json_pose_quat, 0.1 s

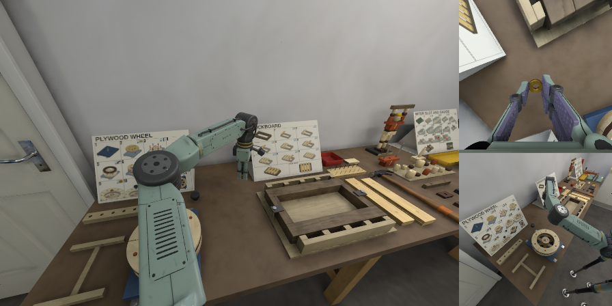R 787 -202 104, 1 0 -100, -89 46 -1, 24. Base. Camera 245 -20 535, 85 -19 -49, -21 -98 0
{"arm": {"position": [0.787, -0.202, 0.104], "rotation": [0.004, -0.522, 0.853, -0.003], "gripper": 0.024}, "base": [0.000, 0.000, 0.000]}

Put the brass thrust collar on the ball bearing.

{"arm": {"position": [0.759, -0.159, 0.118], "rotation": [0.000, -0.522, 0.853, -0.001], "gripper": 0.013}}
